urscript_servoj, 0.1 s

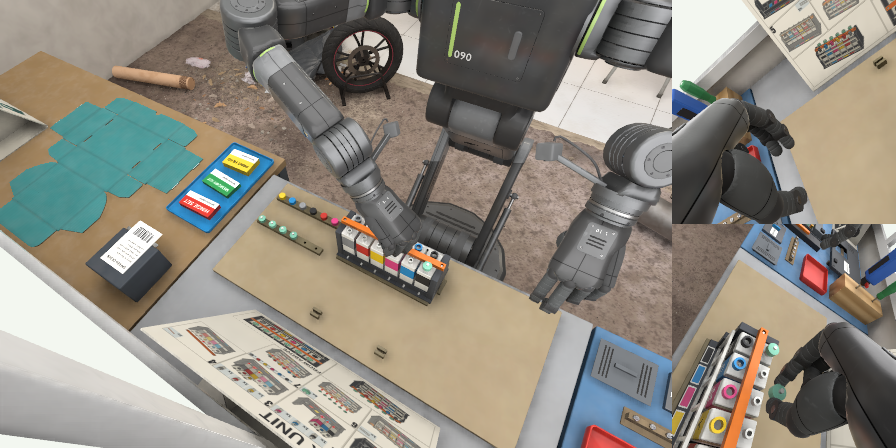R joints 98 28 -105 97 105 -42 -18, 444 14 153, 0 -1 -100, 16 99 -1, 4, tips 15 32 124, 16 59 126, 6 45 65, -10 42 57, -22 41 52. L joints 114 68 -112 130 62 -67 68, 421 257 203, 0 0 -100, -100 1 0, 40, tips 15 -19 124, 24 -74 125, 6 -74 125, -10 -41 66, -22 -39 59. Torso joints 323. Base. Camera 787 156 772, -44 -35 -83, -53 84 -8
servoj([1.7049, 0.4873, -1.8268, 1.6997, 1.8412, -0.7386, -0.3198]) # right
rq_move(243) # right
set_thumb([0.015, 0.032, 0.124]) # right
set_index([0.016, 0.059, 0.126]) # right
set_middle([0.006, 0.045, 0.065]) # right
set_ring([-0.010, 0.042, 0.057]) # right
set_little([-0.022, 0.041, 0.052]) # right
servoj([1.9831, 1.1939, -1.9563, 2.2635, 1.0747, -1.1704, 1.1825]) # left
rq_move(148) # left
set_thumb([0.015, -0.019, 0.124]) # left
set_index([0.024, -0.074, 0.125]) # left
set_middle([0.006, -0.074, 0.125]) # left
set_ring([-0.010, -0.041, 0.066]) # left
set_little([-0.022, -0.039, 0.059]) # left
set_torso([0.323])
set_base([0.000, 0.000, 0.0000])

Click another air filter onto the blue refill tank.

servoj([1.6479, 0.4032, -1.7859, 1.6077, 1.9283, -0.7859, -0.5220]) # right
rq_move(255) # right
set_thumb([0.016, 0.041, 0.122]) # right
set_index([0.017, 0.051, 0.124]) # right
set_middle([0.006, 0.044, 0.066]) # right
set_ring([-0.010, 0.042, 0.058]) # right
set_little([-0.021, 0.040, 0.053]) # right
servoj([1.9847, 1.1939, -1.9553, 2.2650, 1.0763, -1.1716, 1.1832]) # left
rq_move(149) # left
set_ring([-0.010, -0.041, 0.065]) # left
set_little([-0.021, -0.040, 0.060]) # left
set_base([0.000, 0.000, -0.0001])
